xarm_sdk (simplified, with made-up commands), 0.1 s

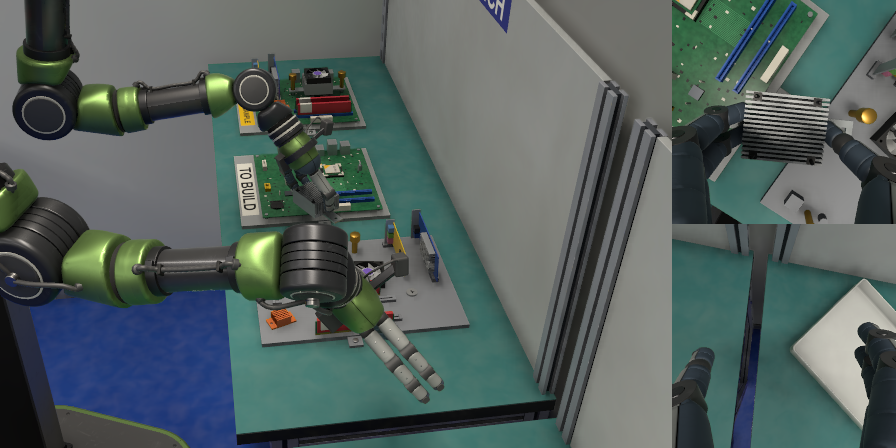R 697 -105 166, 60 13 -79, 52 -81 26, 126, tips 0 -75 146, 12 74 147, -12 74 147. L 438 345 78, 18 29 -94, 82 -58 -2, 61, tips 0 40 145, 12 -38 147, -12 -38 147. Base. Camera 806 -868 920, -21 79 -58, 96 27 2
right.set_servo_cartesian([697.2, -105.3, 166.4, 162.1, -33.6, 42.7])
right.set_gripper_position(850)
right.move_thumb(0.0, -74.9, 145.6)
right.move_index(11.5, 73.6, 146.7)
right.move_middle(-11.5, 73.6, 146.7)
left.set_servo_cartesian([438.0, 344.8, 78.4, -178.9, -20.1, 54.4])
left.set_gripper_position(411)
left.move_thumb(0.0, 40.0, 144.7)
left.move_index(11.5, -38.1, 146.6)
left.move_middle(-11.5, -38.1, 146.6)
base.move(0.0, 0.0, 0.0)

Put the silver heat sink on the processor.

right.set_servo_cartesian([697.1, -105.4, 166.4, 162.1, -33.6, 42.7])
left.set_servo_cartesian([431.9, 394.4, 81.2, -178.9, -20.5, 66.9])
left.set_gripper_position(310)
left.move_thumb(0.0, 6.4, 134.9)
left.move_index(11.5, -10.0, 139.6)
left.move_middle(-11.5, -10.1, 139.6)
